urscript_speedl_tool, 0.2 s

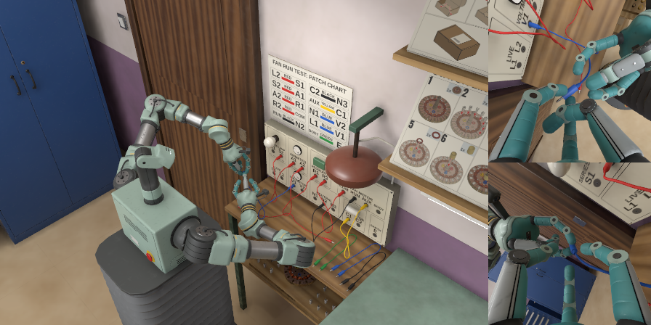R -91 1353 1552, -8 -14 99, -1 99 14, 40, tips 0 -29 147, 24 14 147, -24 14 146. L -98 1345 1592, 37 92 -10, -1 -10 -99, 19, tips 0 -28 101, 12 -6 146, -11 -5 146. Base. Camera 1551, -4 63 78, 100 7 0

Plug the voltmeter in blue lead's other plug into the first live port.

speedl(in_tool([0.000, 0.001, 0.002, 0.00, 0.00, 0.00]), a=5) # right
rq_move(183) # right
set_thumb([0.000, 0.000, 0.000]) # right
set_index([0.000, 0.000, 0.000]) # right
set_middle([0.000, 0.000, 0.000]) # right
speedl(in_tool([0.000, 0.000, 0.000, -0.01, 0.00, 0.02]), a=5) # left
rq_move(247) # left
set_thumb([0.000, 0.000, 0.000]) # left
set_index([0.000, 0.000, 0.000]) # left
set_middle([0.000, 0.000, 0.000]) # left
set_base([0.000, 0.000, 0.00])
